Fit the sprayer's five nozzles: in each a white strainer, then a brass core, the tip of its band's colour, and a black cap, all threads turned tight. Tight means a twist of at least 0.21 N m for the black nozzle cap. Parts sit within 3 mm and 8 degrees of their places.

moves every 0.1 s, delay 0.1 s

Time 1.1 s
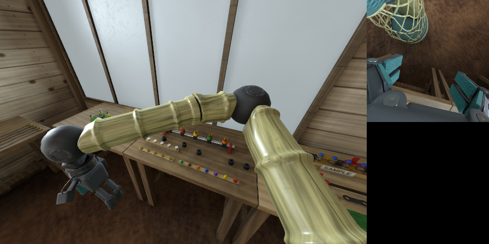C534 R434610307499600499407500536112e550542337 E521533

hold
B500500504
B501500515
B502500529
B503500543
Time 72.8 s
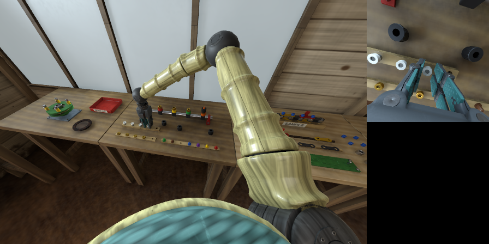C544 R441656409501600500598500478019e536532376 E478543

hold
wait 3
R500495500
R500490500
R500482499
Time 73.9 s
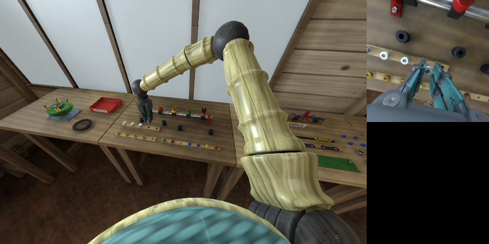C544 R445642411500600501598500479019e541525374 E478543

R542468516
R545475518
R547480518500499499500
R549484519
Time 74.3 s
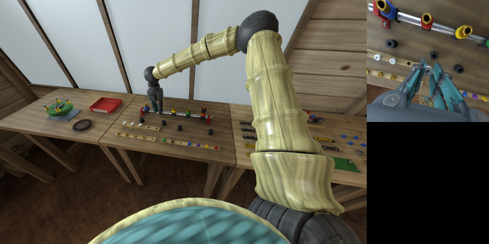C544 R464629418500600500598500479019e560519371 E478543

R550487519
R551491520
R551495520500499500500
R551498520
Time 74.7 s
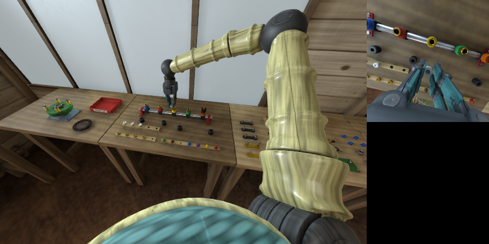C544 R486624427500600500598500480019e578518368 E478543

R550501519
R543506516
R533508513
R522509509500499499500
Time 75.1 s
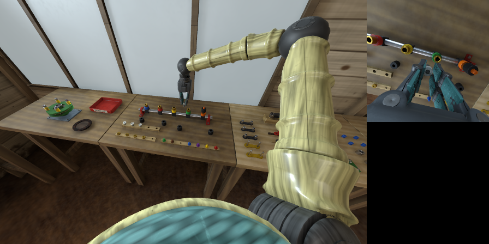C544 R506626435500600500598500481019e593522365 E478543

R513508505
R506505503
R502502501
hold
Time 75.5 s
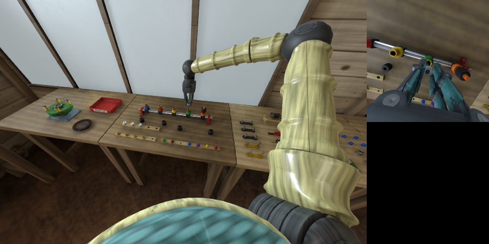C544 R512629437500600500598500482019e597524365 E478543

R500500499
hold
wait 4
R498499499
hold
